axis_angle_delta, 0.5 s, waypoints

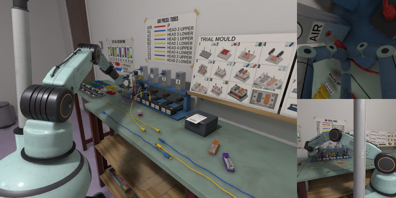R 592 498 74, 69 -1 -72, -72 1 -69, 1, tips 0 -7 130, 8 3 133, -8 3 133. Base. Camera -111 -610 438, 60 73 -34, 77 -64 -2

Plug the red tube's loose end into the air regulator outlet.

position: 1.0 0.1 0.1; gripper: 0.0; thumb: 0.0 0.4 -0.3; index: -1.0 -0.4 -0.7; middle: 1.0 -0.4 -0.7
